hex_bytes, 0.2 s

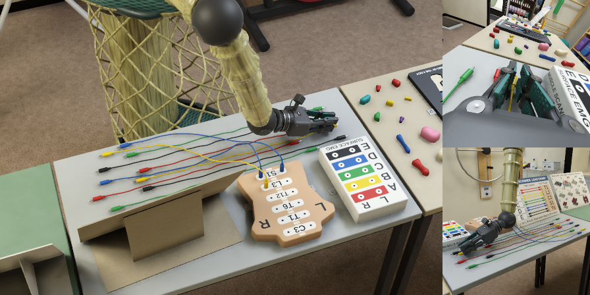R 290 1421 1373, 89 34 29, 31 -1 -95, 11. Camera 1464, -2 74 67, 100 2 0

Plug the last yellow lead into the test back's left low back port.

92F85B7397B5669833FFF
